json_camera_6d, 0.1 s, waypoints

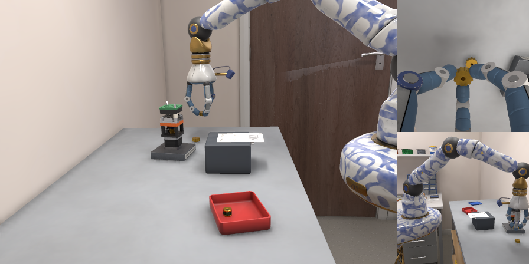R 14 -67 1107, 4 97 25, -64 22 -74, 19, tips 0 -17 146, 16 9 146, -15 9 146. Base. Camera 322, -4 -96 -26
{"arm": {"position": [0.014, -0.067, 1.107], "rotation": [0.770, 0.132, -0.624, -0.636, 0.217, -0.740], "gripper": 0.019, "thumb": [0.000, -0.017, 0.146], "index": [0.016, 0.009, 0.146], "middle": [-0.015, 0.009, 0.146]}, "base": [0.000, 0.000, 0.000]}

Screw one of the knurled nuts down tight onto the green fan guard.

{"arm": {"position": [0.007, -0.122, 1.083], "rotation": [0.974, 0.017, -0.227, -0.224, 0.253, -0.941], "gripper": 0.004, "thumb": [0.000, -0.008, 0.142], "index": [0.003, 0.001, 0.140], "middle": [-0.001, 0.001, 0.138]}, "base": [0.000, 0.000, 0.000]}
